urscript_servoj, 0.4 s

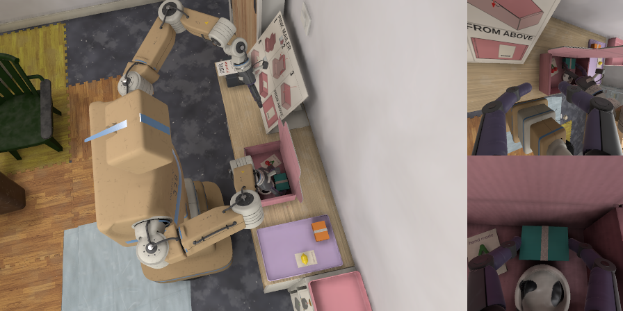R joints 93 -8 -121 85 -62 -37 -85, 512 -42 26, 63 1 -78, 1 -100 0, 64, tips 0 -41 146, 0 39 147. L joints 113 55 -98 105 -60 20 -113, 478 233 228, 23 -51 -83, 7 -84 54, 39, tips 0 28 146, 0 -28 147. Torso joints 482. Base. Camera 298 -492 1506, 3 38 -92, 98 -20 -5
servoj([1.6191, -0.1463, -2.1132, 1.4873, -1.0808, -0.6389, -1.4841]) # right
rq_move(126) # right
set_thumb([0.000, -0.041, 0.146]) # right
set_index([0.000, 0.039, 0.147]) # right
servoj([1.9702, 0.9630, -1.7187, 1.8266, -1.0476, 0.3554, -1.9782]) # left
rq_move(175) # left
set_thumb([0.000, 0.028, 0.146]) # left
set_index([0.000, -0.028, 0.147]) # left
set_torso([0.482])
set_base([0.000, 0.000, 0.0000])

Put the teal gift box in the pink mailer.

servoj([1.6193, -0.1461, -2.1143, 1.4837, -1.0790, -0.6376, -1.4875]) # right
rq_move(94) # right
set_thumb([0.000, -0.050, 0.146]) # right
set_index([0.000, 0.049, 0.147]) # right
servoj([1.9704, 0.9632, -1.7193, 1.8265, -1.0483, 0.3559, -1.9793]) # left
rq_move(176) # left
set_index([0.000, -0.028, 0.146]) # left
